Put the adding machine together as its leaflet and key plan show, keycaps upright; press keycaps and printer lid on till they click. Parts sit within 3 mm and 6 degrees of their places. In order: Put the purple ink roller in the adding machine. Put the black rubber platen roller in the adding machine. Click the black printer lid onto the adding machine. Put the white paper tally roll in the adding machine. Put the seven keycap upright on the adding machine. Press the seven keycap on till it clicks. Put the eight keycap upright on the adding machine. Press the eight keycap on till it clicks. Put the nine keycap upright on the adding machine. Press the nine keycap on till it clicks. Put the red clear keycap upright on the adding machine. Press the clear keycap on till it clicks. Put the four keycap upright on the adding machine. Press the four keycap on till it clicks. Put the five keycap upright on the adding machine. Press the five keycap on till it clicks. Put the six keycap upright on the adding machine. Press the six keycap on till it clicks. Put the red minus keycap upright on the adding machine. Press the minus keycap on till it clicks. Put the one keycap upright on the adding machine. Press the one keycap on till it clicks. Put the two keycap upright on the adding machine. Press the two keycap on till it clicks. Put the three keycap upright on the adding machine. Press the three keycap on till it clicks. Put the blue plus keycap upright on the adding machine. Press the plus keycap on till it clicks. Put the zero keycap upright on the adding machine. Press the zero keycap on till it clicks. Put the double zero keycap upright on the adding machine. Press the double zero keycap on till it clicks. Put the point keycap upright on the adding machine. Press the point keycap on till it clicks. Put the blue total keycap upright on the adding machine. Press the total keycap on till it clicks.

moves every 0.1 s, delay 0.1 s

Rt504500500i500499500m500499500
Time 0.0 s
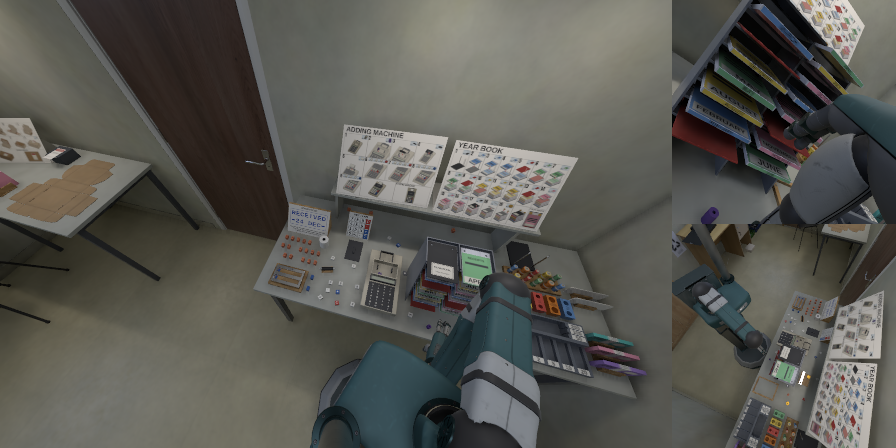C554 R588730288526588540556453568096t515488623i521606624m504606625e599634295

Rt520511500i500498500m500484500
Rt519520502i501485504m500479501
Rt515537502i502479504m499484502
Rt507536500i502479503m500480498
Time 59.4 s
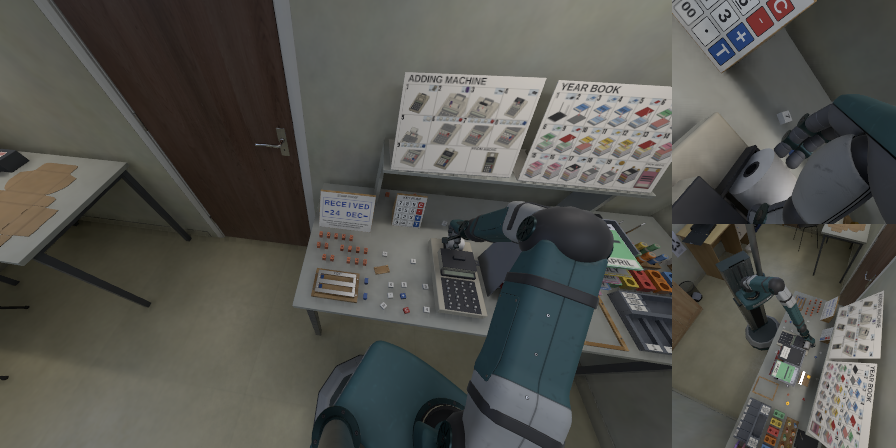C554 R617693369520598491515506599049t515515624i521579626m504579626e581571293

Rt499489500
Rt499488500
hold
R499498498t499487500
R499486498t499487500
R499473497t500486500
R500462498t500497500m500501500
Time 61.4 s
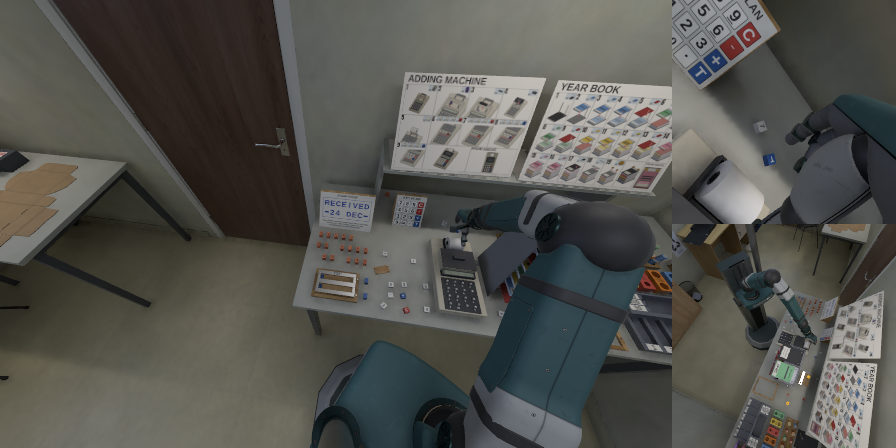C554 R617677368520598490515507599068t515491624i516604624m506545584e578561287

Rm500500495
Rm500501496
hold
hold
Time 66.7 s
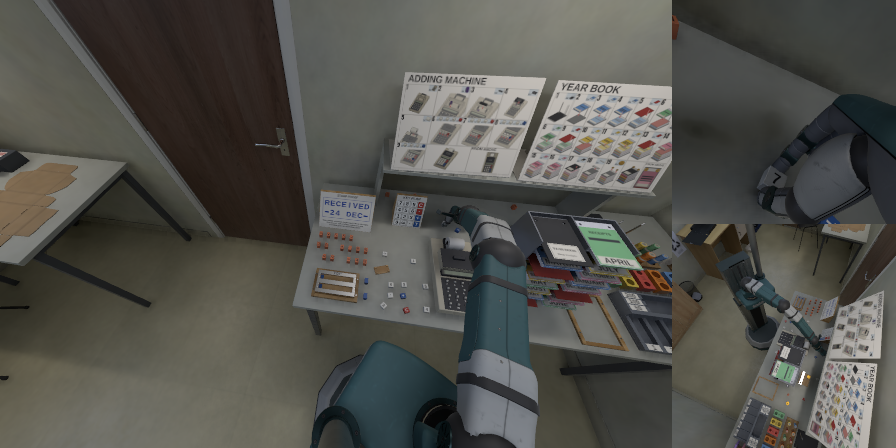C554 R626709403490599508557499582006t515532624i516561625m506544568e586611305

R471477488499496500500
R455482480499495501500m500500498
R446488473499494501500
R444492470499494501500
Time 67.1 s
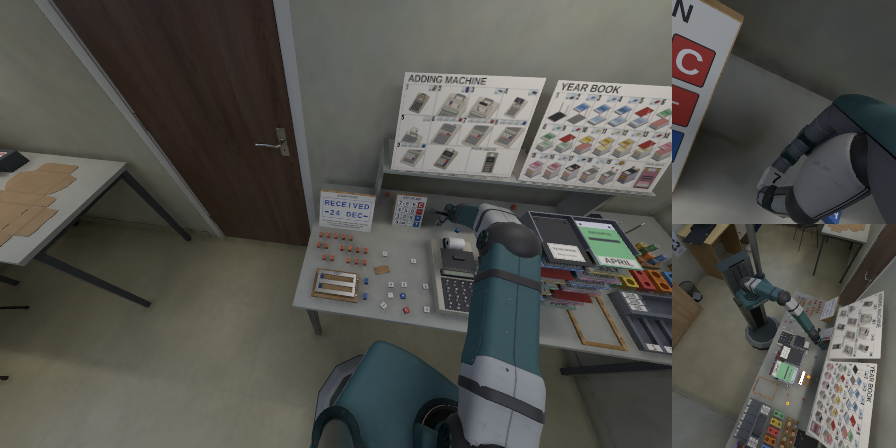C554 R609700396489599507552500586006t515532624i516562625m507544565e579590304

R444496469500493500500
R444499470500492500500
R445505473499492500500
R448511476499492500500
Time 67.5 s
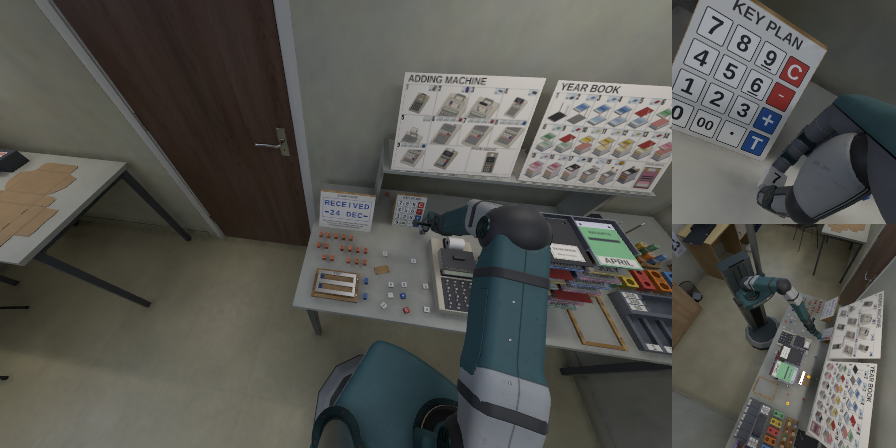C554 R587699384489599506542499591006t515532624i516562625m507544565e570578302

R459518483500494500500
R472521490500496500500
R485520496500498500500
R494515499500499500500
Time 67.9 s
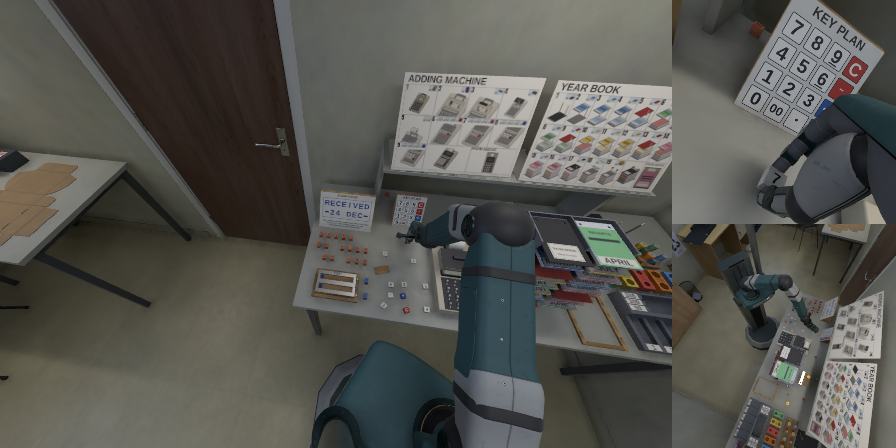C554 R575707379488599505536499593006t515532624i516562625m507544565e565580304

R498509500
hold
hold
hold
Rt500503499i500497499
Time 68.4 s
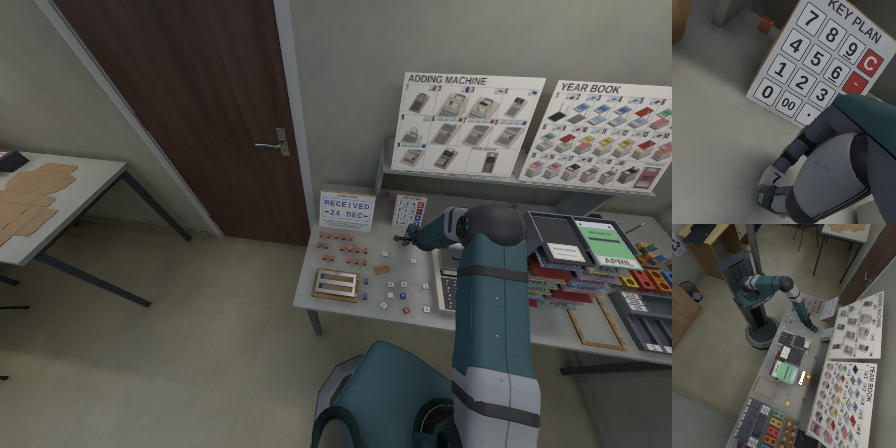C554 R574709379488599505536499593006t515532624i516562625m507544565e565581305

Rt500501500i500499500
Rt500498500i500502500
Rt500496500i500504500
Rt500493500i500507500m500500502
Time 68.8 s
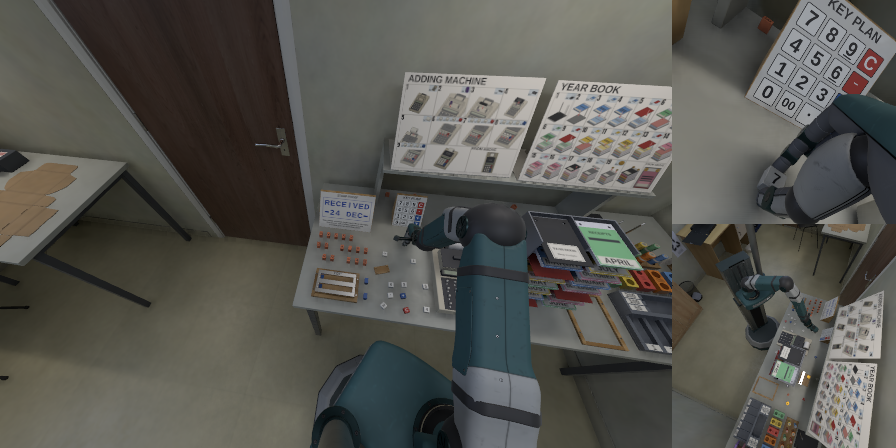C554 R574709379488599505536499593009t515530624i516564625m507544565e565581305

Rm500501504
Rm500500505
Rm500500506
Rm500500503
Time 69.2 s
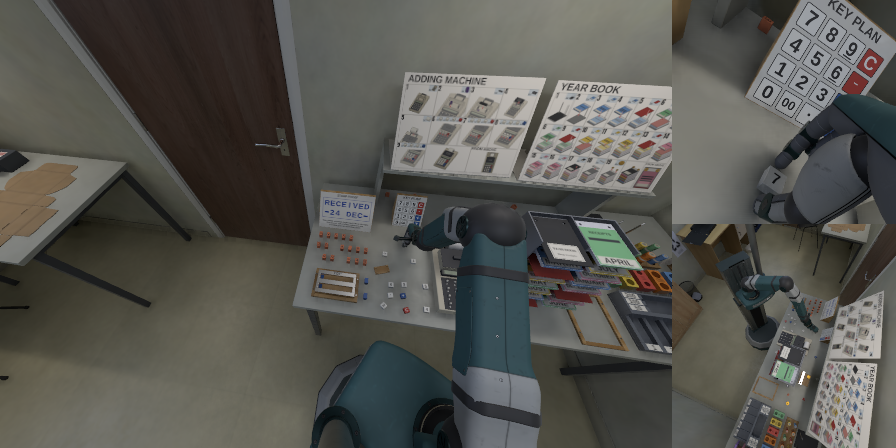C554 R574709379488599505536499593018t515524624i516570625m507545569e565581305

Rm500500502
Rm500500502
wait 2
R500488499m500500501
R500476500m500499501
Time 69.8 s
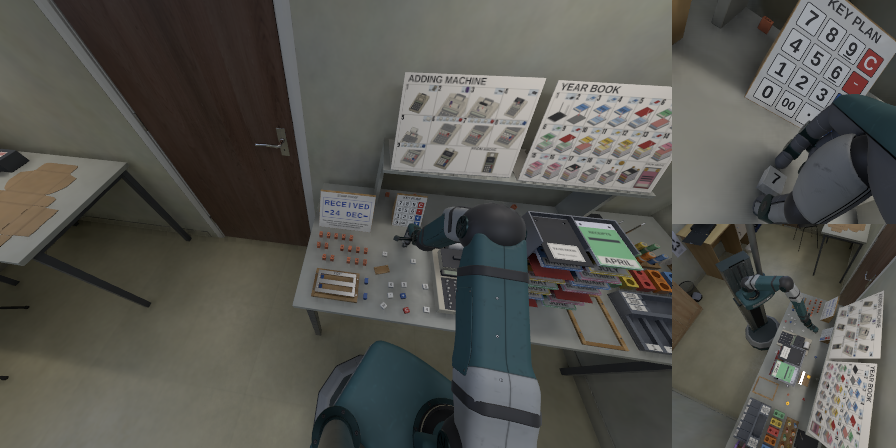C554 R574708379488599505536499593018t515524624i516570625m507544573e565580304

R500466500
R500467500
R500478500
R500491500
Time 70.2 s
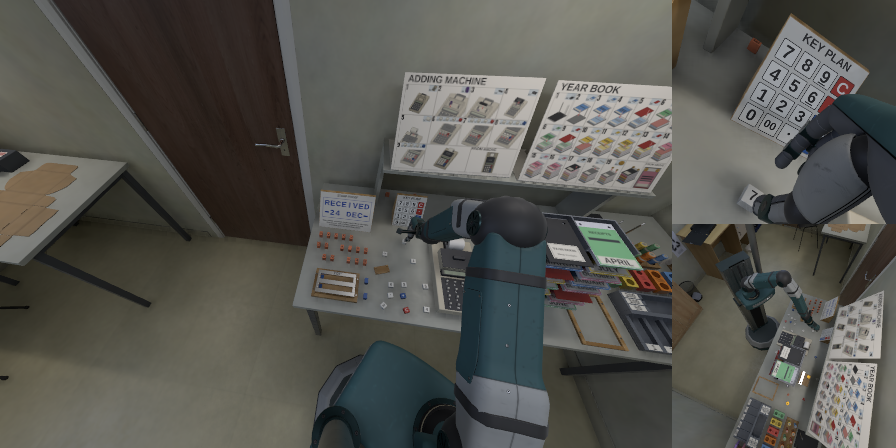C554 R574696379488599506536499593018t515524624i516570625m507543574e564571300

R500499500
hold
Rt508506500i504496500m499495502
Rt516518499i505486499m499497505
Rt515519498m499498505
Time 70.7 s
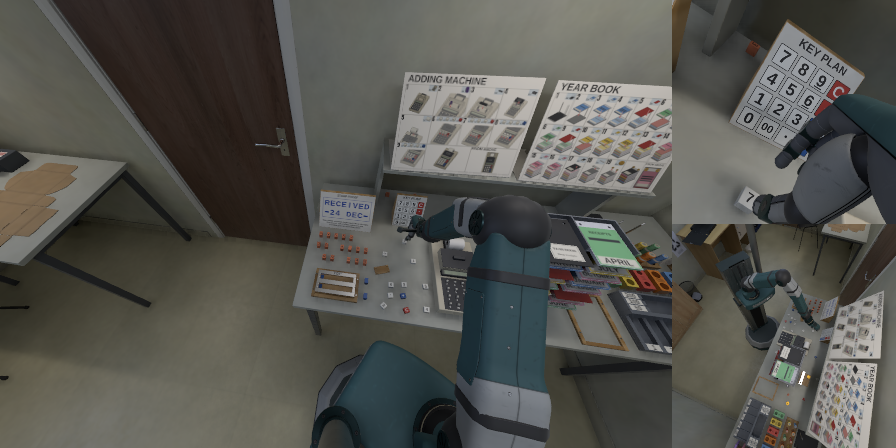C554 R574696379488599505536499593016t516525624i516569625m507542574e564571300

Rt513514497i502486497m500499507
Rt510506497i500488496m500498506
Rt509502498m500498506
Rt508500499m500498506
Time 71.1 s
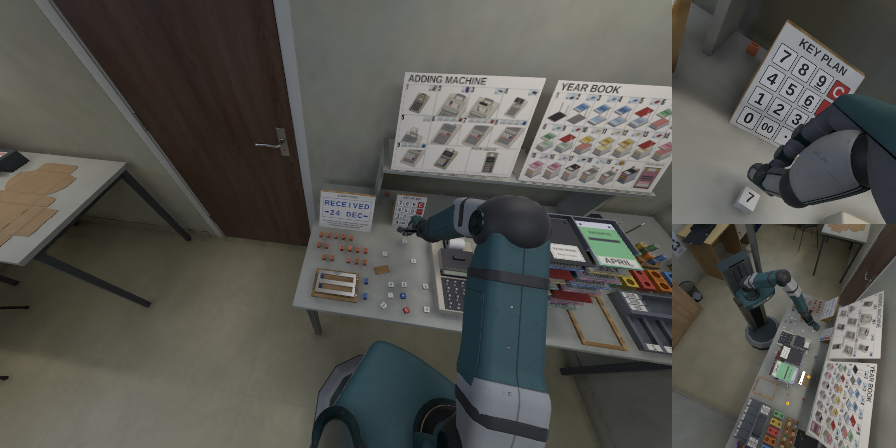C554 R574696379488599505536499593000t535543622i521550622m506538583e564571299

Rt507500499m500499506
Rt507500499m500499506
Rt507500498m500499506
Rt507501498m500500506
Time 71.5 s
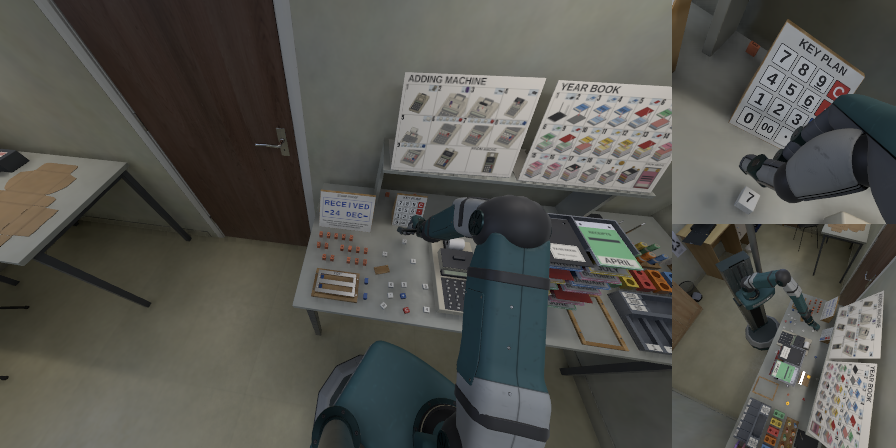C554 R574696379488599505536499593000t543543621i520548621m506537590e564571299

Rt506501498m500500506
Rt506501498m500500506
R500500500500501501500t506500498m500500506
R499501499498506505500t506500498m500501506
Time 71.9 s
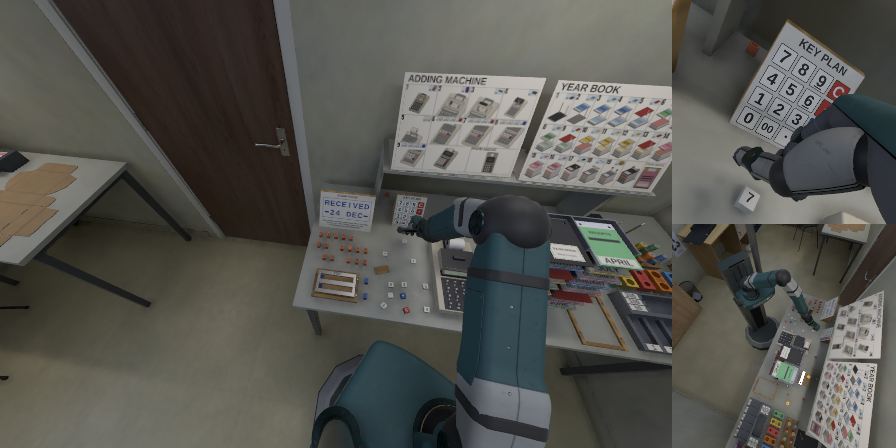C554 R574696379488599505536499593000t552544618i520548621m506537599e564571300

R499503498495513511500t506500497m500501506
R498504496492521516500t506501497
R496505495491527519500t506501497
R494505495490530520500t506501498
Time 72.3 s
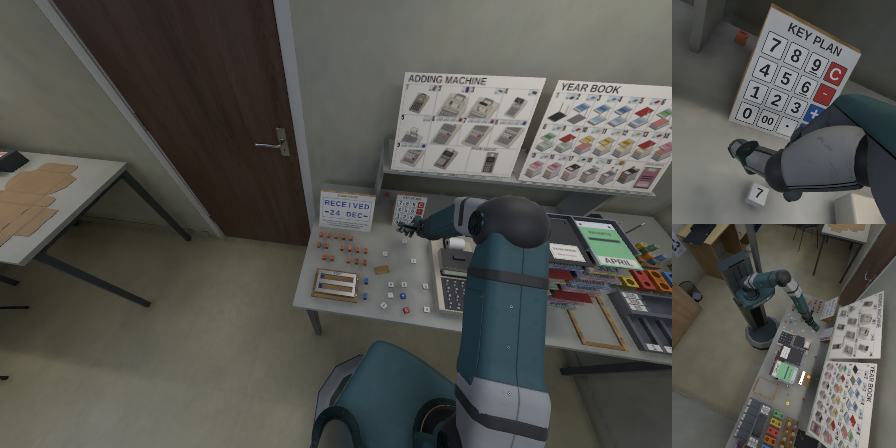C554 R573697378476597502551511585000t559544615i520548621m506538605e564572300

R493504495489532519500
R493503496488532517500
R492502496488533515500
R492502497487534514500
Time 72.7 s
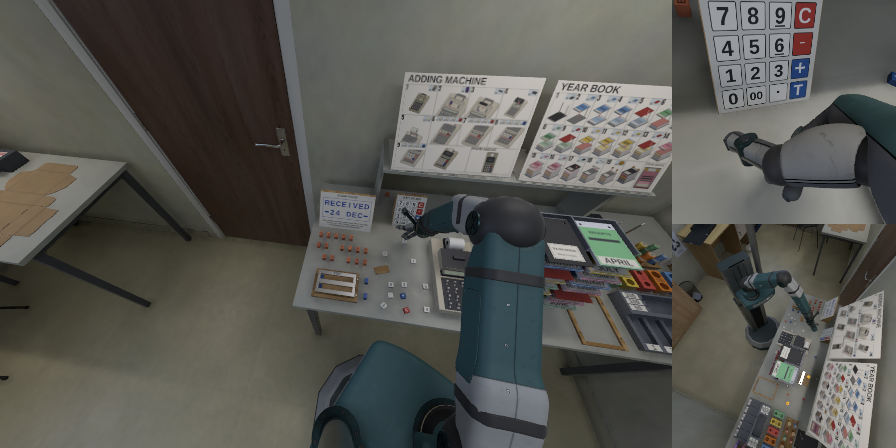C554 R569698376450586506578542547000t564545613i520548621m506538606e563574301

R491501498487534512500
R490501498487533510500
R490500499487531507500
R492500500488527505500
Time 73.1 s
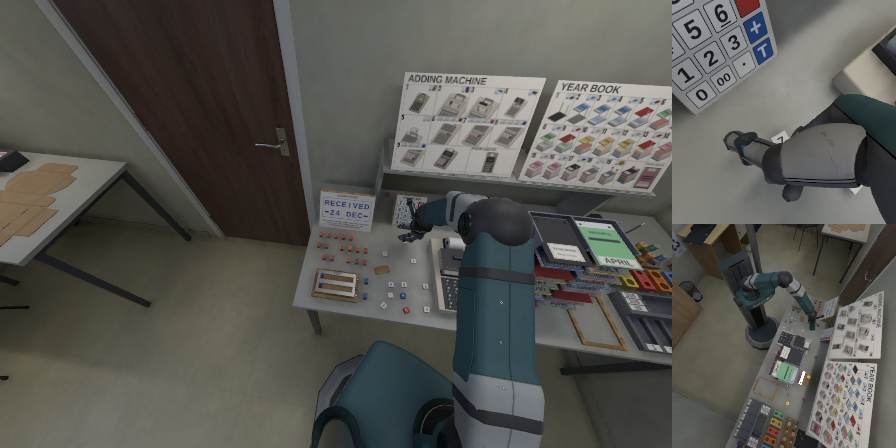C554 R565698376442580517581558505000t564545613i520548621m506538606e562575302

R494500501491521503500
R496500500494515502500
R497499500496509501500
R499500500498504500500
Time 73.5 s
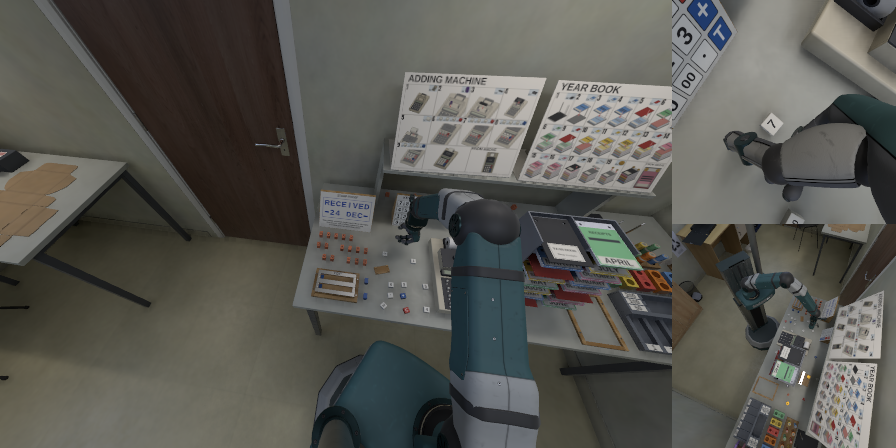C554 R562698376444580524574561471000t564545613i520548621m506538606e560578304

R500500500499501500500
hold
R500500500500500500500
R502502500
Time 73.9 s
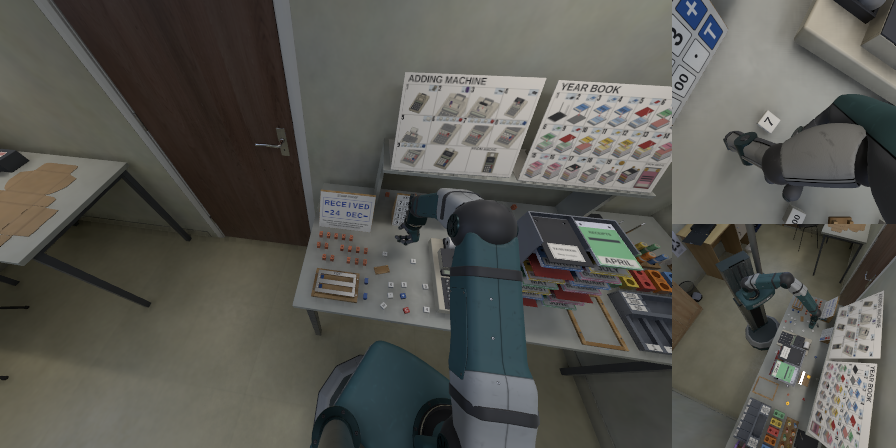C554 R562698376445580525573560467000t564545613i520548621m506538606e560579305

R511508497501502500500
R521515494501503500500
R523521493500504500500
R519524496499503500500
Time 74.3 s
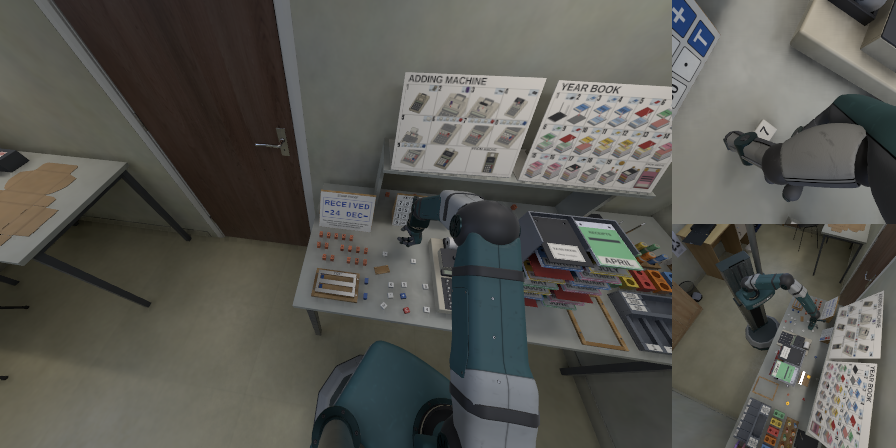C554 R566701375446580527572560466000t564545613i520548621m506538606e562580305

R511522498
R504516500
R501508499
R500503499
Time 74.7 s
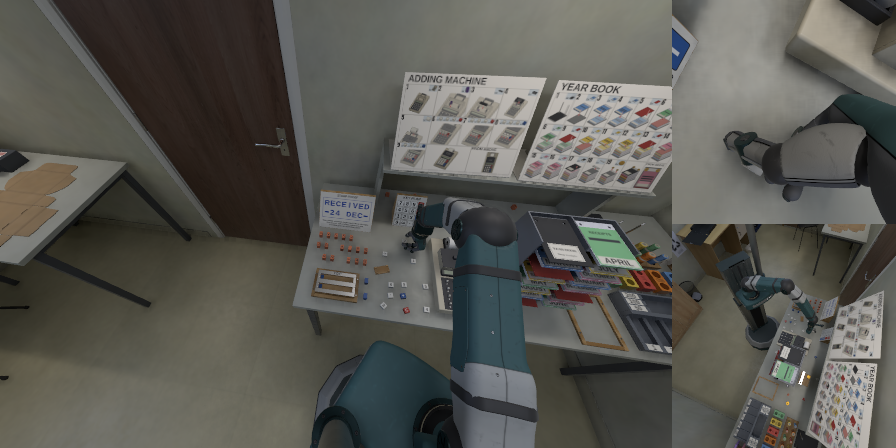C554 R571710374446580527571560464000t564545613i520548621m506538606e565587307

hold
hold
Rt497502500
hold
Rt497502500
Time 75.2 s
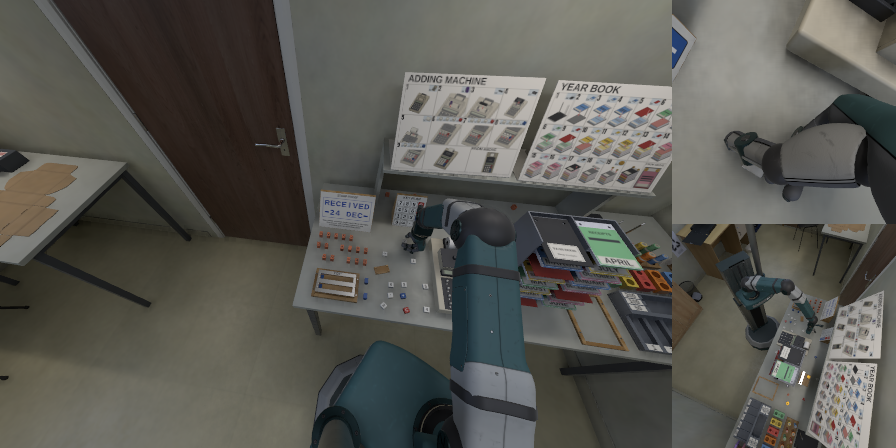C554 R572711374446580527571560464000t562546613i520548621m506538606e565587307

Rt497503500
Rt497502500
hold
Rt497501501
hold
Rt497500501
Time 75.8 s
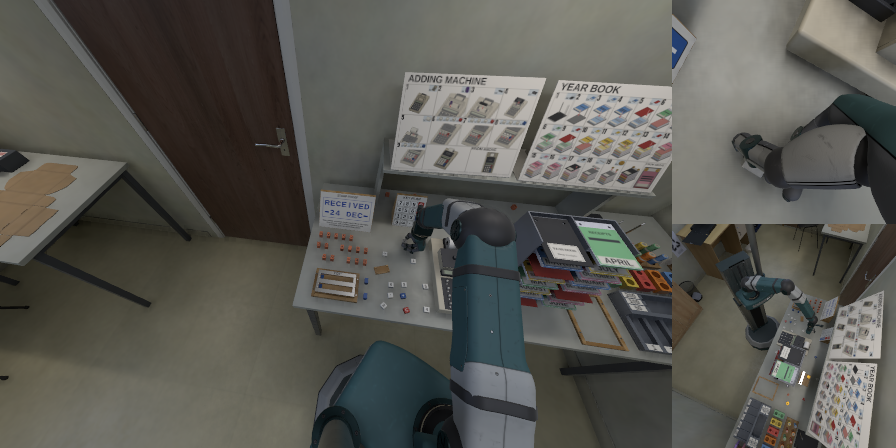C554 R572711374446580527571560464000t558549614i520548621m506538606e565587307

hold
Rt497499501
hold
Rt497500501
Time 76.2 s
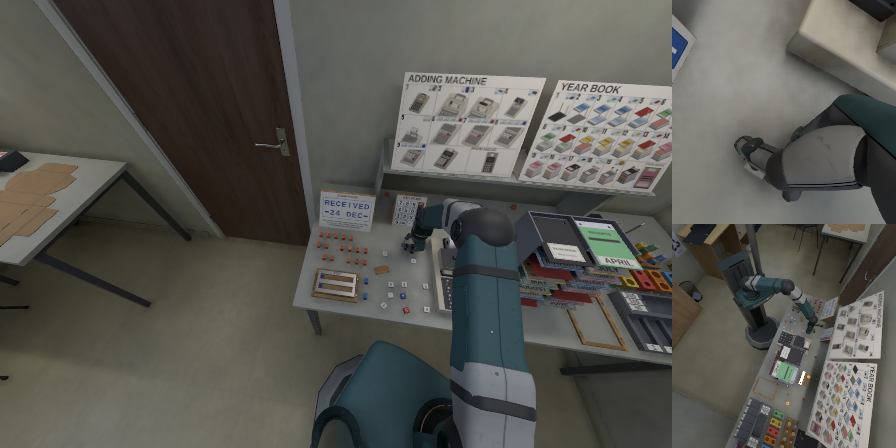C554 R572711374446580527571560464000t555549615i520547621m506538606e565587307

hold
Rt497501501i500499500
hold
hold
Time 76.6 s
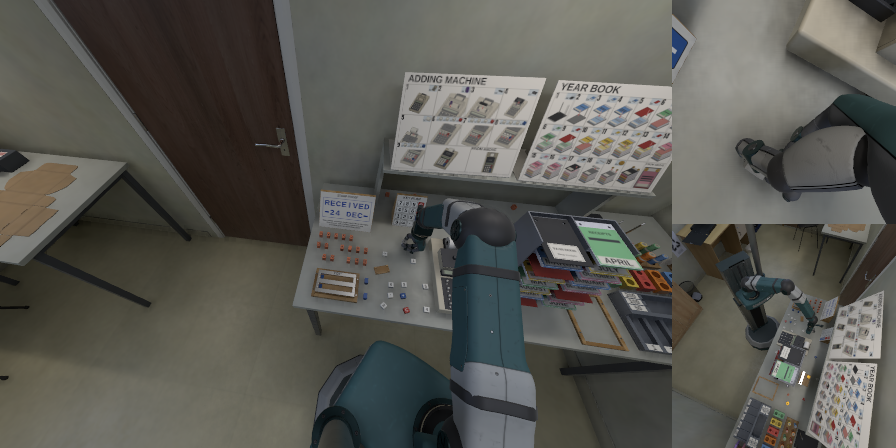C554 R572711374446580527571560464000t553549616i520547621m506538606e565587307

hold
R500498500
R502487497501499500500i500501500
R506474492502498500500
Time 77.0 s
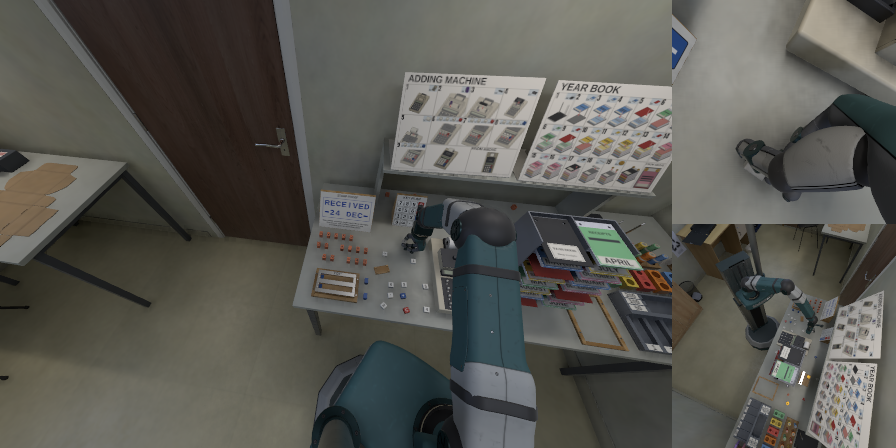C554 R572709373446580528571560464000t553549616i520547621m506538606e565585306

R515465477503496499500
R524464463505494498500
R529470452506494498500
R530478447505495497500
